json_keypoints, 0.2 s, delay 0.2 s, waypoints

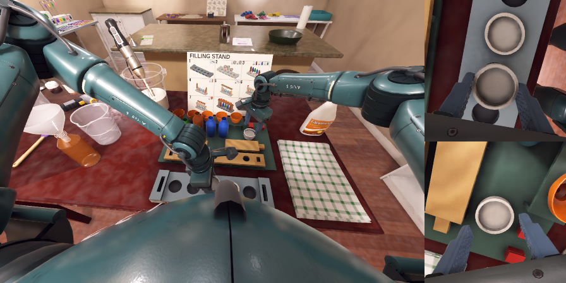R 581 -131 71, 0 1 -100, 82 57 0, 61. L 300 27 76, 0 -21 -98, -100 0 0, 54. Base. Head 5 50. Camera 106 7 514, 64 6 -76, 9 -100 0
{"right": {"points": [581.1, -132.2, 191.3, 547.2, -153.8, 71.1, 614.2, -107.8, 71.5]}, "left": {"points": [300.4, 53.1, 193.6, 263.3, 27.3, 76.5, 337.3, 27.4, 76.4]}, "base": [0.0, 0.0, 0.000], "head": [0.087, 0.868]}

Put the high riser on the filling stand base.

{"right": {"points": [581.0, -132.2, 191.3, 547.1, -153.8, 71.1, 614.1, -107.8, 71.4]}, "left": {"points": [300.2, 53.1, 183.0, 264.5, 26.6, 65.9, 336.3, 27.7, 65.7]}, "base": [-0.2, -0.4, 0.000], "head": [0.087, 0.853]}
